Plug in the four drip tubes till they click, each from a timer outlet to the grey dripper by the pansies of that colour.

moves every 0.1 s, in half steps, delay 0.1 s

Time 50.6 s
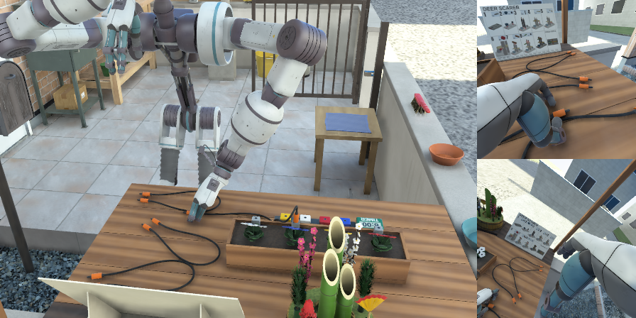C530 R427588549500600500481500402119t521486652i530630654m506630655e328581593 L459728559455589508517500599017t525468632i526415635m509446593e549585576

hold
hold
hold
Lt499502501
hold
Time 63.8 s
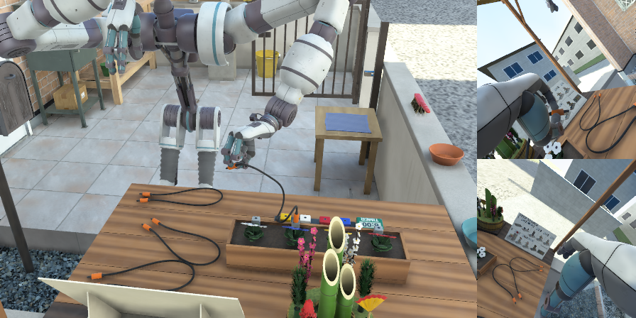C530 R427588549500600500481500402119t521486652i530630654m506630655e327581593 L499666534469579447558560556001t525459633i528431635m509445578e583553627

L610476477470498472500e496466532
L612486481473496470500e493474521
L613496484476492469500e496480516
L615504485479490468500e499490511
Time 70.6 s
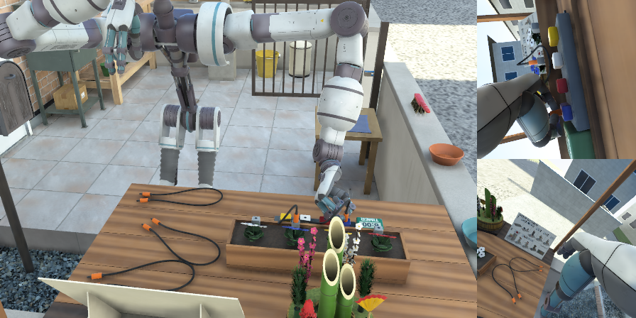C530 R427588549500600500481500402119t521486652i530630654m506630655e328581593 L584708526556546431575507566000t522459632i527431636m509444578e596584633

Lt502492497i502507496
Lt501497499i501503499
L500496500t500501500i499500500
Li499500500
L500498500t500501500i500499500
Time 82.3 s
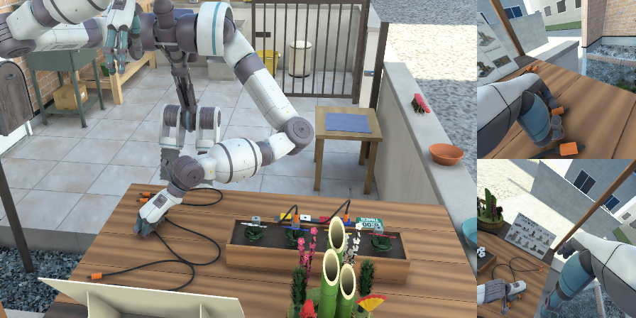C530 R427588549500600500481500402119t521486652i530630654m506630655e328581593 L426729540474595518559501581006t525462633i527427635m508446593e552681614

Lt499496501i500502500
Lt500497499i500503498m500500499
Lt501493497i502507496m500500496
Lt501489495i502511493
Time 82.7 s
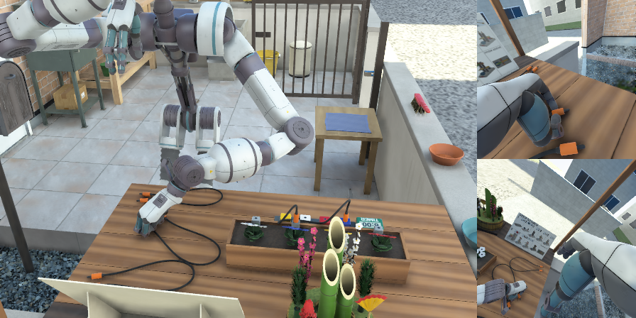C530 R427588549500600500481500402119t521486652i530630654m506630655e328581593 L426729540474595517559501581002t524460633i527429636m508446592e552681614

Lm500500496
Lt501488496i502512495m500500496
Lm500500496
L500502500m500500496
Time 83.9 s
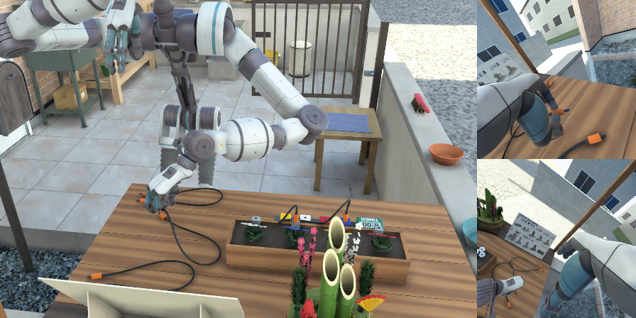C530 R427588549500600500481500402119t521486652i530630654m506630655e328581593 L440705536483598492564517574001t524459633i527431636m509445579e566669616

L600442483476508489500t502489495i502510494e578414537
L603446482477506488500t502490496e576408541
L607452483479506489500t502491496i502509495m500499499
L610458482481506490500t501495498i501505497
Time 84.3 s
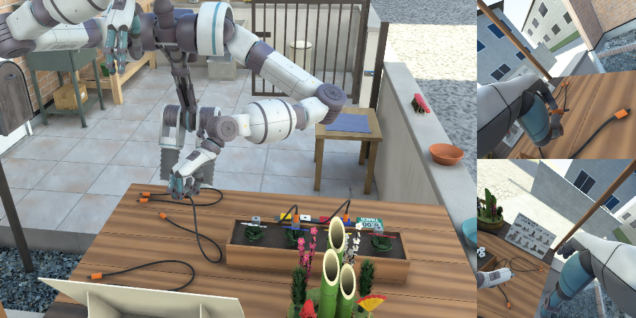C530 R427588549500600500481500402119t521486652i530630654m506630655e328581593 L462691531490596474570526567001t524459633i527431635m509445579e583651624

L611460480479506489500i501505498
L611466480479506489500
L612470481481506490500
L615472480481504490500
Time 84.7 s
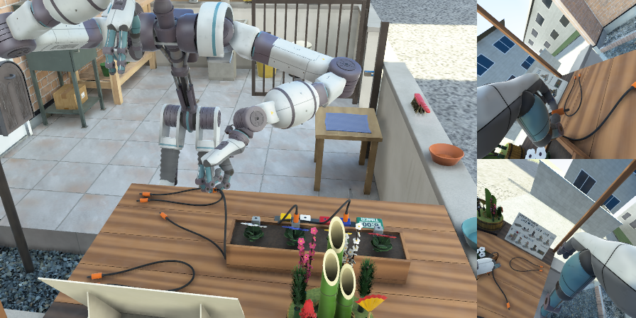C530 R427588549500600500481500402119t521486652i530630654m506630655e328581593 L486683527496591460575530559002t524459633i527430636m509444578e596630635

L615476480481504490500
L615478480482506488500
L617480481482506488500
L617486481480504487500
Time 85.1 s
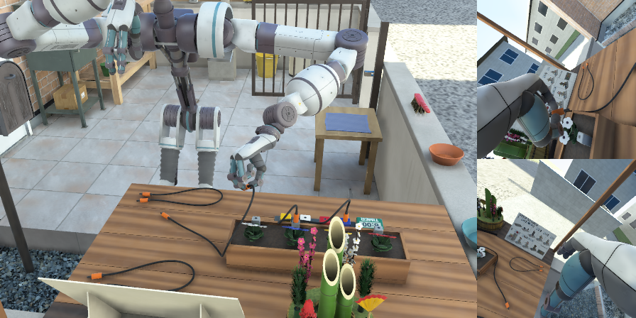C530 R427588549500600500481500402119t521486652i530630654m506630655e328581593 L510676521501585447580532552002t524459633i527430636m509444578e602607646

L618490479481504485500
L618490479481506485500
L618494479481506485500
L618498479481506485500e498464512
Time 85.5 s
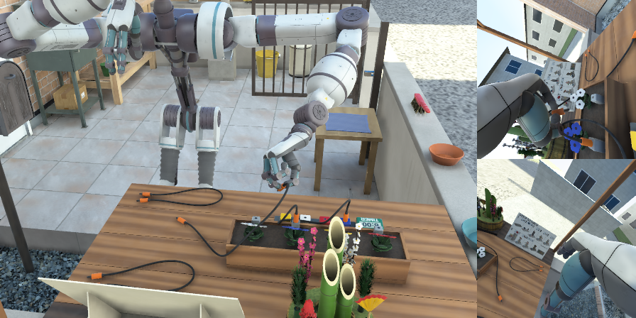C530 R427588549500600500481500402119t521486652i530630654m506630655e328581593 L536673516506575434585531543002t524459633i527430636m509444578e603591653

L618502479481504485500
L618506479482504483500
L616512478480506482500
L617520481478506481500
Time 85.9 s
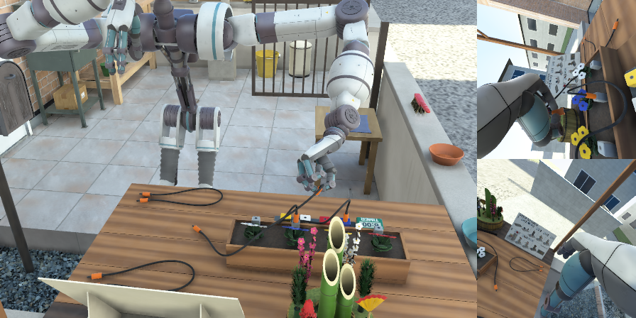C530 R427588549500600500481500402119t521486652i530630654m506630655e328581592 L562673511511564424590527535002t524459633i527430636m509444578e603586655

L615528480477506479500t501494498i501507497
L613534479476506478500t501495498i501506497
L601544482476508478500
L587552486477506476500t501494497
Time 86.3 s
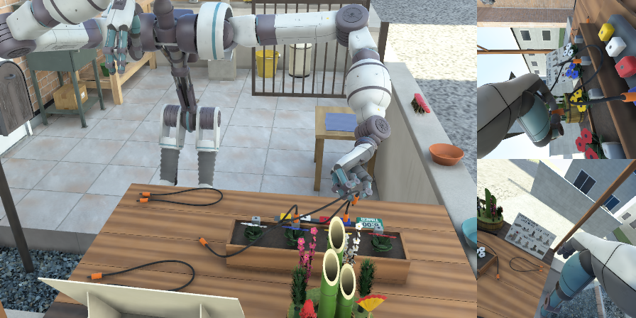C530 R427588549500600500481500402119t521486652i530630654m506630655e328581593 L587677506514548414595519526002t524459633i527431636m509444578e603593653

L565548489479504480500t501492497i501508496
L540540492485504485500t502491496i502509495
L521524495491502491500
L507510499t501493497i501507496
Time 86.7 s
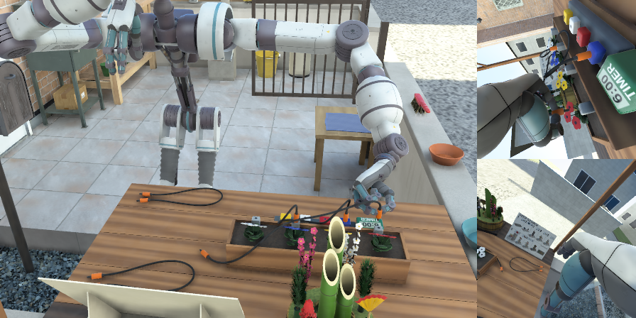C530 R427588549500600500481500402119t521486652i530630654m506630655e328581592 L601687503515532407598509519002t524459633i527431636m509444578e603605649

L502502501499498497500t501495498i500505497
hold
hold
hold
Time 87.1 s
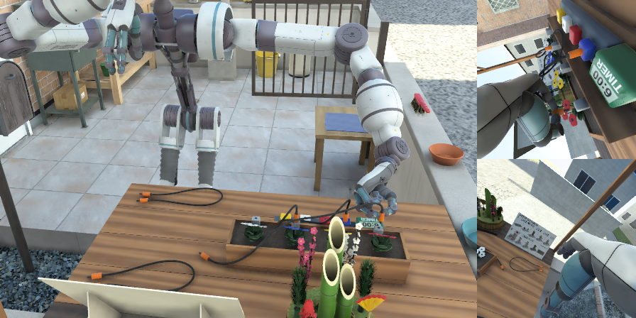C530 R427588549500600500481500402119t521486652i530630654m506630655e328581592 L602688503516530406598507519002t525460633i527431636m509444578e603606649

hold
hold
L499506502501500503500
L501512503502500505500
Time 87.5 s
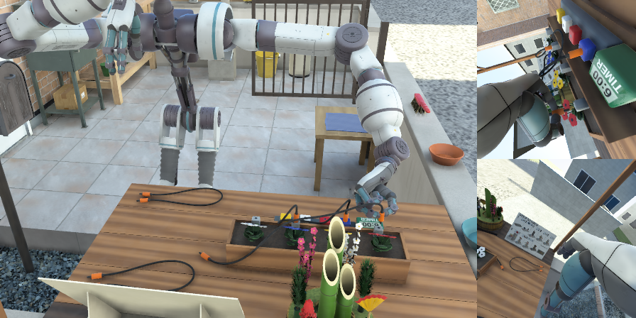C530 R427588549500600500481500402119t521486652i530630654m506630655e328581592 L603688503516531406598507519002t525460633i527431636m509444578e603606649

L501514503503500506500
L502510501
L500508500501500503500
L499508502
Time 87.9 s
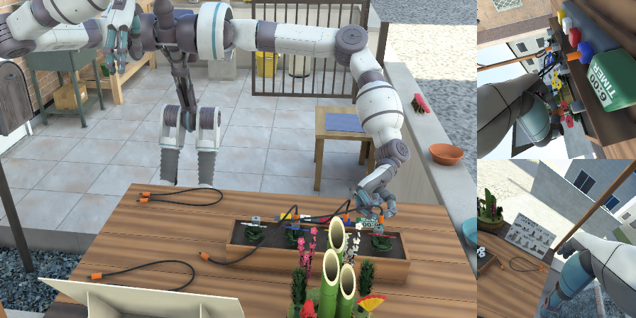C530 R427588549500600500481500402119t521486652i530630654m506630655e328581592 L603691503515533407598510519002t525460633i527431636m509444578e603608648

L500506500
L500504500
L500506500
L500506500
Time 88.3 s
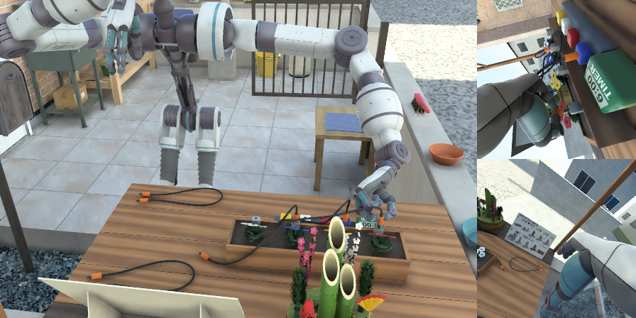C530 R427588549500600500481500402119t521486652i530630654m506630655e328581592 L603692504515533407598510519002t525460633i527431636m509444578e603609648

L500506500t501494498
Lt502493497i502507496
Lt502492497i502508496
Lt502490496i501509495
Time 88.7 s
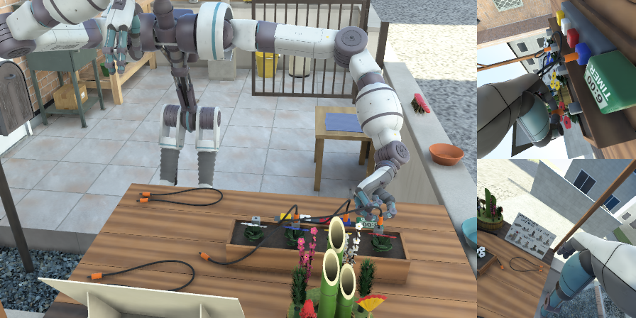C530 R427588549500600500481500402119t521486652i530630654m506630655e328581592 L602692504515533407598510519002t524459632i527430635m509444578e603609648

Lt502489495i501511494
L500500500t503488495
L500494500t503487495i502512494
L502494501
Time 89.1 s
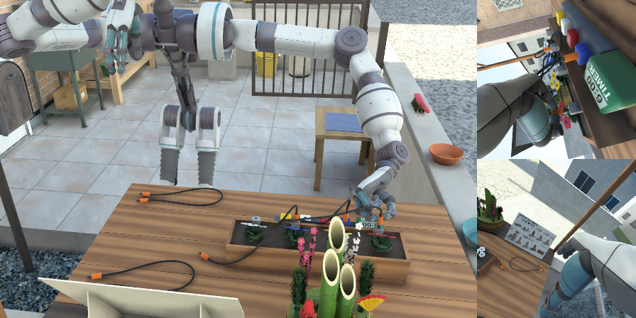C530 R427588549500600500481500402119t521486652i530630654m506630655e328581592 L602692504515533407598510519002t524459632i527431635m509444578e603609648

L503496504t502491497i502509496
L501502503t501495498i501506497
L500504500
L500508500i501506497
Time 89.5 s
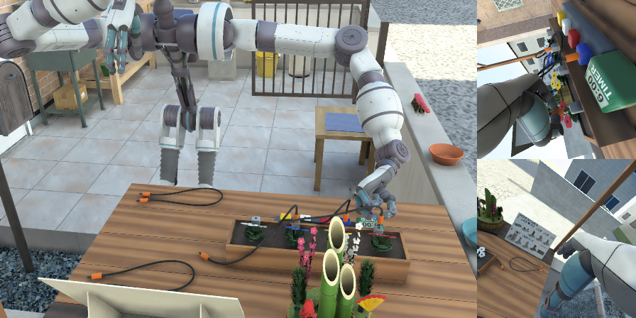C530 R427588549500600500481500402119t521486652i530630654m506630655e328581592 L603691504515533407598510519002t524459633i527431636m509444578e603608648

L500508500t502494498
hold
Lt502493497i501507496
Lt502491497i501508496
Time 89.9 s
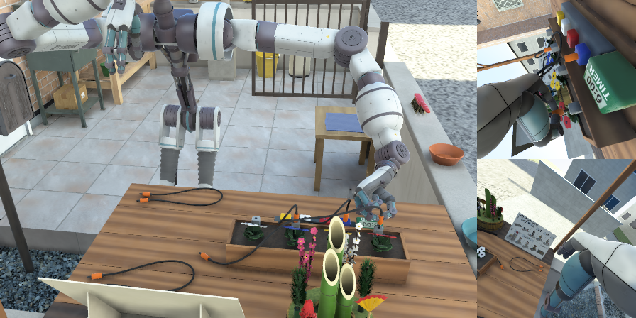C530 R427588549500600500481500402119t521486652i530630654m506630655e328581592 L603692504515533407598510519002t524459633i527431636m509444578e603609648

Lt503490496i502509495
Lt503488495i502511494
L500500500t503487495i502512494
L500494500
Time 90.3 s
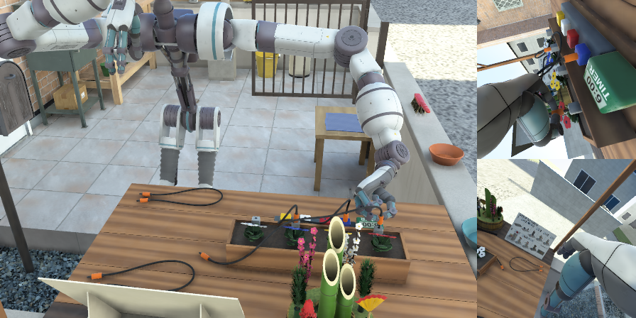C530 R427588549500600500481500402119t521486652i530630654m506630655e328581592 L603692504515533407598510519002t524459633i527431636m509444578e603609648

L500494496
L498496492501500503500t502491496i502509495
L498502495t502495497i501506497
L499504497
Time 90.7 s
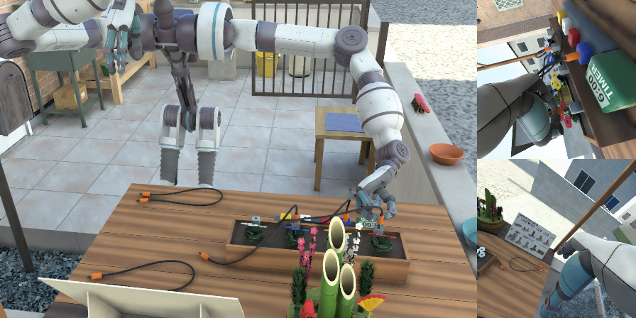C530 R427588549500600500481500402119t521486652i530630654m506630655e328581592 L602691503515533407598511519001t525459633i527431636m509444578e603609648

L500506500
L500506500t501494498
L500504500
L500502500
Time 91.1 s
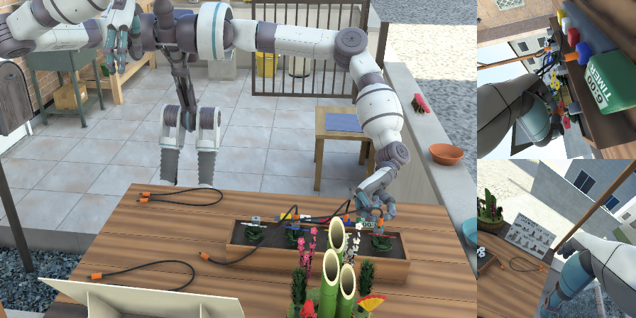C530 R427588549500600500481500402119t521486652i530630654m506630655e328581592 L603692503514534407597511519002t525459633i527431636m509444578e603610648

hold
hold
Lt502490496i502509495m500501502
L500502500t502486494i502513493
L500506500498500504500m500500501
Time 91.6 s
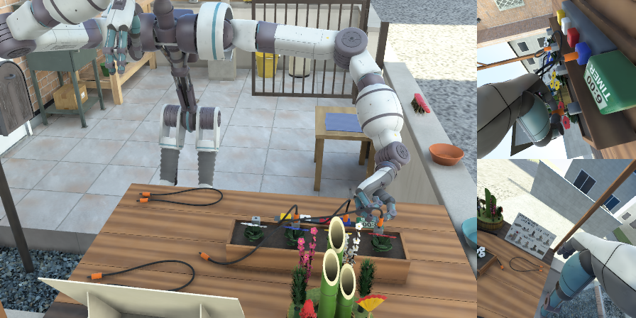C530 R427588549500600500481500402119t521486652i530630654m506630655e328581592 L602693503514534407597511519001t525459633i527431636m509444579e603610648

L500512500498500508500t503485493i503514492m500500499
L500516500497500510500t503482492i503516491
L500518500497500510500t504479490i504519489
L500520500499500511500t504477488i503522486
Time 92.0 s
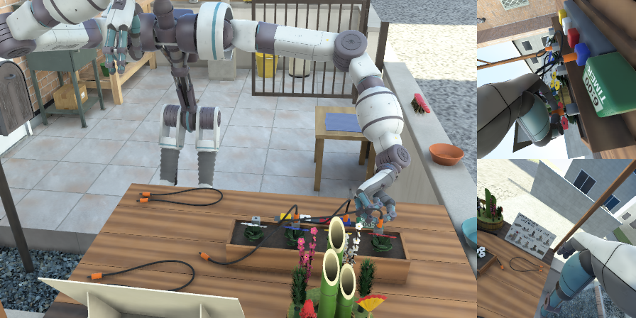C530 R427588549500600500481500402119t521486652i530630654m506630655e328581592 L603694503513533406597517519000t524458633i529431636m509444579e602612647

L500522500499500511500t506474485i504524483
L498526499497500510500t507472483i506526481
L498530499499500511500t508470481i506527480
L498532499499500511500t506471482
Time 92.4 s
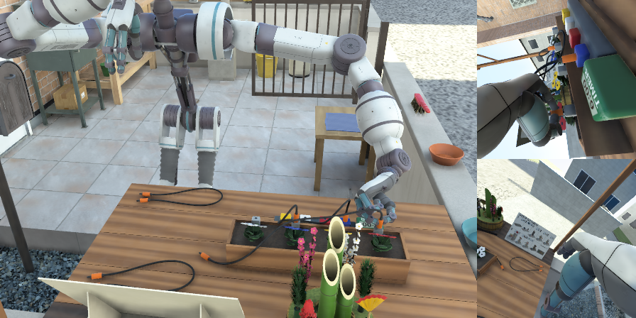C530 R426588550500600500481500402119t521486652i530630654m506630655e328581592 L603696503510532406595523518000t522458633i527431636m509445579e602616646

L498530499499500511500
L498530499
hold
hold
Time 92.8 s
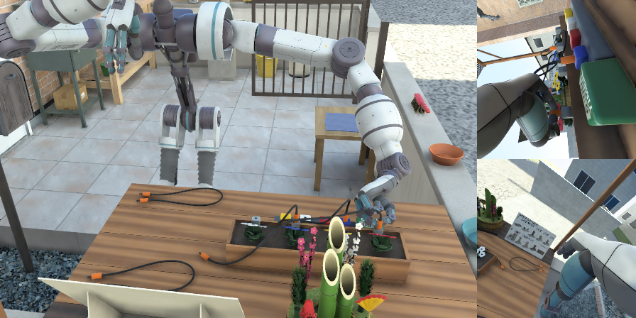C530 R426588550500600500481500402119t521486652i530630654m506630655e328581593 L603697504509532406594529518000t518457632i527431636m509445579e601619645

L499518497501500494500t510475486i506525482
L499514497502500488500t509479489i505522486m500499499
L499508497504500484500t508483491i504519488
L499502497504500484500t507486493i503516491
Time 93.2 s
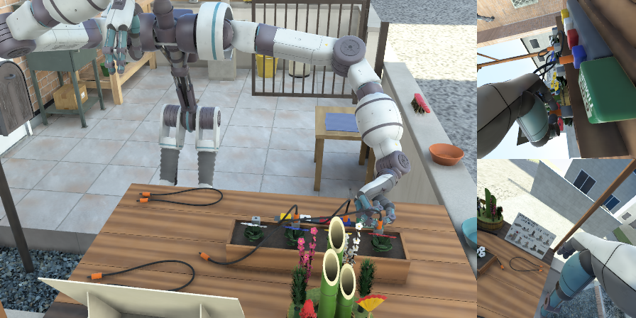C530 R426588550500600500481500402119t521486652i530630654m506630655e328581592 L602697504511532406596523519000t519457633i527431636m509444578e601617646

L499498497504500484500t506487494i503514492
L501496498503500486500t505488494i502513493
L501496498503500490500t503488495i500512494m500500501
L501498498t502489495i499511494
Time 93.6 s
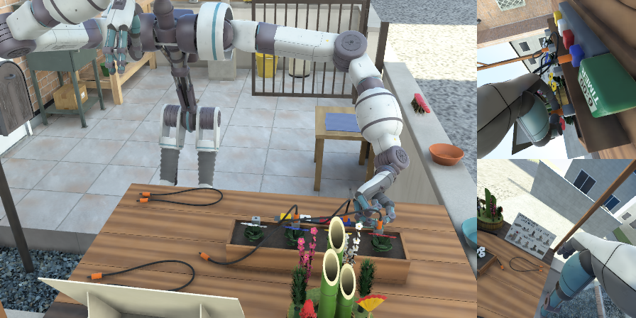C530 R427588549500600500481500402119t521486652i530630654m506630655e328581592 L602696503514533407597512519000t523458633i530431636m509444578e602613647

hold
Lt502489495
Lt502492497i502508496
Lt501497499i501503499
L502496501t500501500i500499500
hold
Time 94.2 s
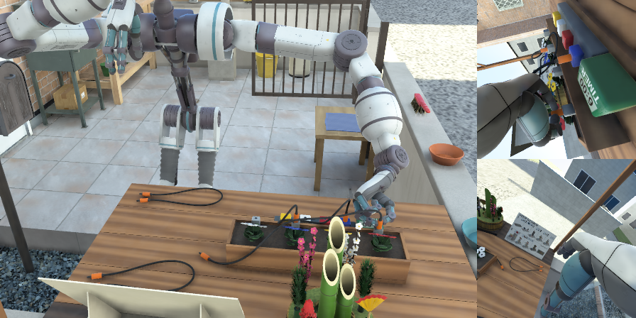C530 R427588549500600500481500402119t521486652i530630654m506630655e328581592 L602696504515533407598511519002t522459634i528431636m509444579e602612647

L502498501
Lt500501500i500500499
Lt500503499i500498499
L500500500t501507500i499492499m500501504
Lt501508500i498486499m500502509
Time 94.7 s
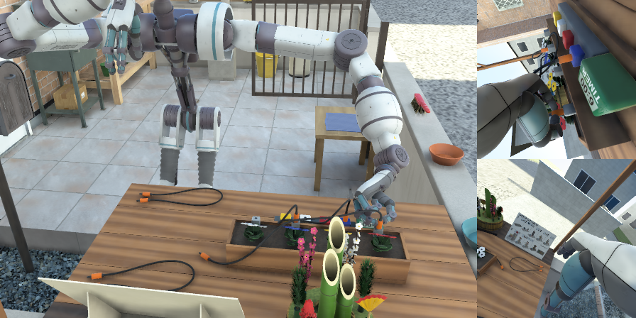C530 R427588549500600500481500402119t521486652i530630654m506630655e328581592 L603695504515533407598511519005t522461633i527428636m509444579e602612647

Lt501508500i498488499m500502509
L497490510503498504500t501504500i499494500m500501508
L492468523506494510500t501501500m500500505
L482440538511490517500t501498500m500500503
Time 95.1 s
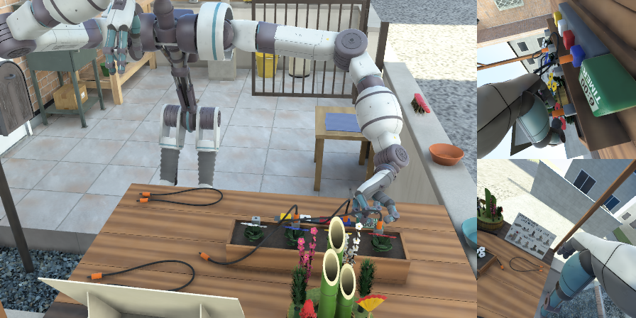C530 R427588549500600500481500402119t521486652i530630654m506630655e328581592 L602695504515534407597512520019t523470633i525415635m509446589e603610648

L464418551519484524500m500500502
L444408554524482531500
L423412545527482535500
L408428532529482534500
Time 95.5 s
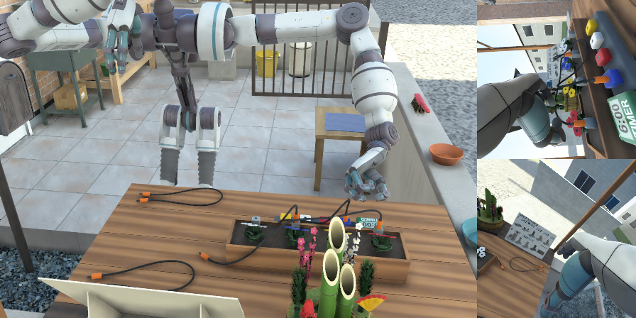C530 R427588549500600500481500402119t521486652i530630654m506630655e328581592 L595679514518548414591525533018t524469633i525415635m509446592e603587655

L397442519528482533500
L389458508528484533500
L384470501527486530500
L400482496521490525500
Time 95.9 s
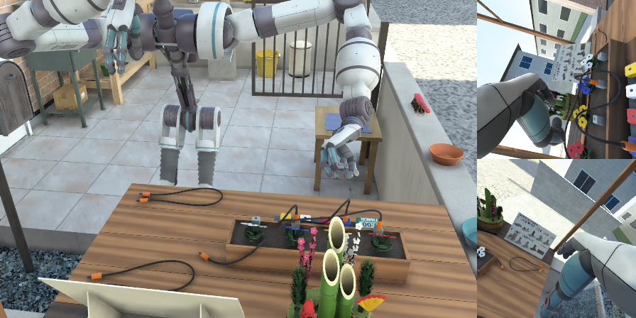C530 R427588549500600500481500402119t521486652i530630654m506630655e328581592 L573667521514569429578536551018t524468633i525415635m509446593e601572662

L432492495514494517500
L460500494509496509500e506524497
L467502494505496507500e501508489
L466504495505498507500e495490479
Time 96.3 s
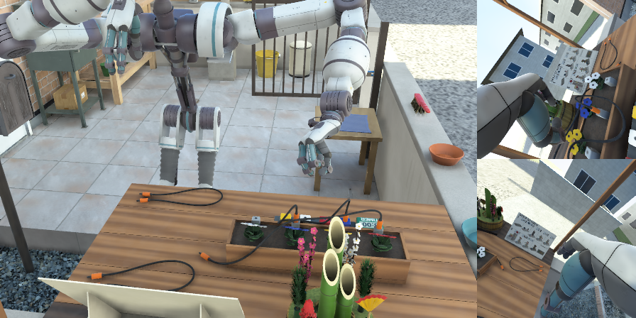C530 R427588549500600500481500402119t521486652i530630654m506630655e328581593 L557665520509579440569539561018t524468633i525415635m509446593e603578663

L465504497508498506500e489474469
L464498494508496506500e485460465
L462502495508496506500e482456458
L460506494507496508500e479460455
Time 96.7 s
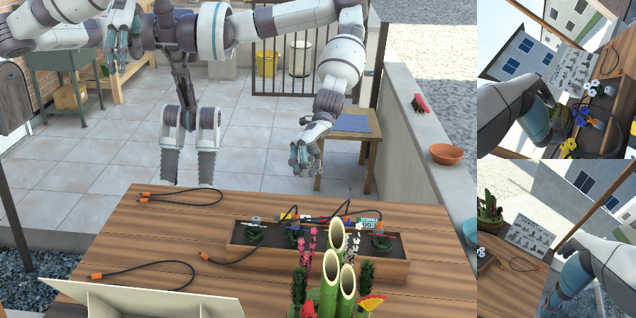C530 R427588549500600500481500402119t521486652i530630654m506630655e328580593 L550666520506583444566539565018t524468633i525415635m509446593e600572656

L457504491509496509500
L456508490509496509500
L455506491510496507500
L452508492511496508500
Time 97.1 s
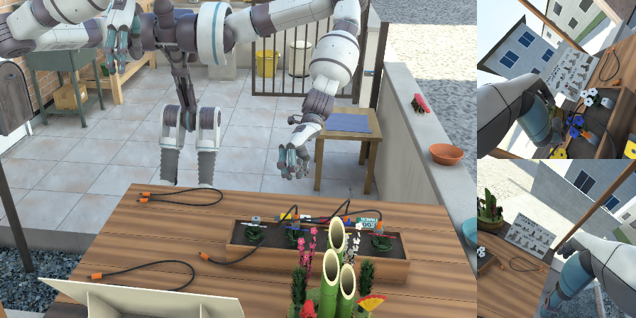C530 R427588549500600500481500402119t521486652i530630654m506630655e328581593 L540667519503586450561538569018t524468633i525415635m509446593e595563646

L440514488512496511500
L433522485514494512500
L430524483514494512500
L422530481516494513500e450484416
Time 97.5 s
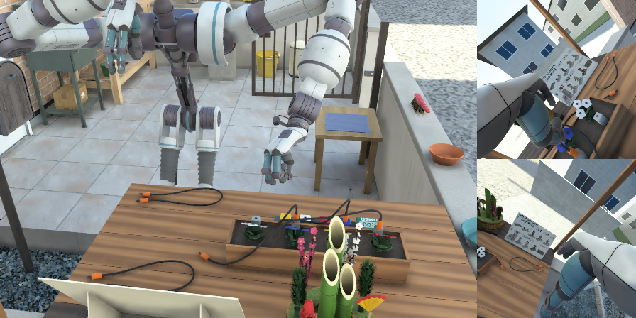C530 R427588549500600500481500402119t521486652i530630654m506630655e328581593 L527671517498591458556536575018t524468633i525415635m509446593e587556632

L416540480520492513500e441488407
L410548477520492513500e426488397
L404558476522492514500
L406572477525492513500
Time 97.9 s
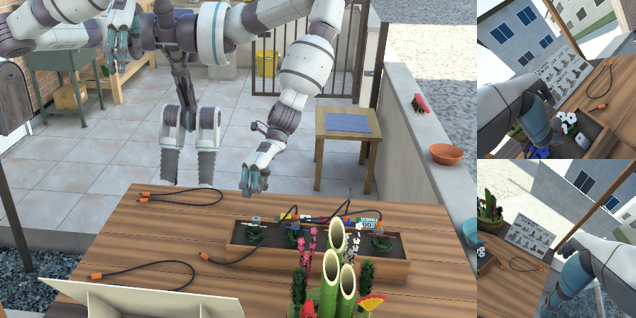C530 R427588549500600500481500402119t521486652i530630654m506630655e328580593 L509679513491595472548529583018t524468633i525415635m509446593e573552612

L410580477525492513500
L420588480523492512500
L431594481522494510500
L442596485521494507500e441564428
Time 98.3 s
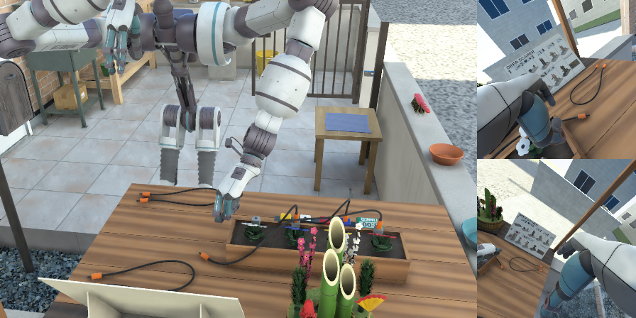C530 R427588549500600500481500402119t521486652i530630654m506630655e328581593 L489697509483598490541517590018t524468633i525415635m509446593e556559590

L456592490520494506500e449562439
L469576495516494504500e467558460
L481558497510496503500e478546473
L492532498505498503500e485522485
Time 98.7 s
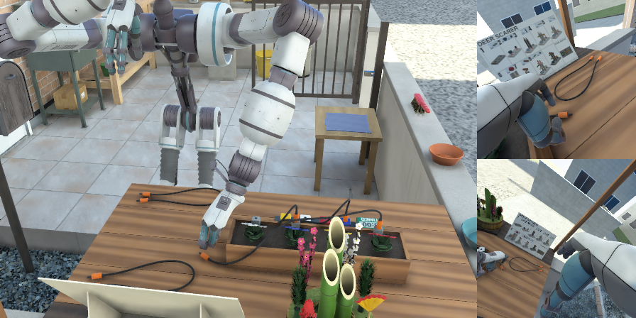C530 R427589549500600500481500402119t521486652i530630654m506630655e328581592 L478716508479598504537504593018t524468633i525415635m509446593e545572577

L496512498
L501506503
L502504501
L501500498
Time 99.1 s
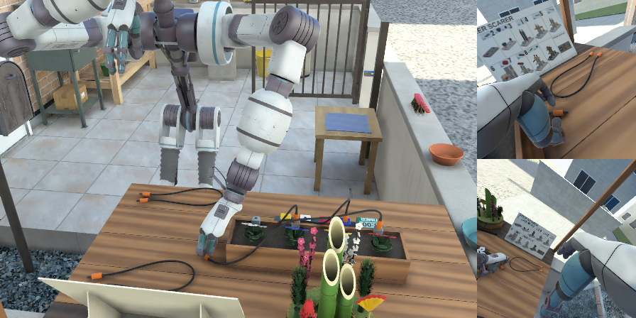C530 R427588549500600500481500402119t521486652i530630654m506630655e327580593 L476721508478597507536501593018t524468633i525415635m509446593e543576575

hold
hold
L501500498
L500504496500498500500
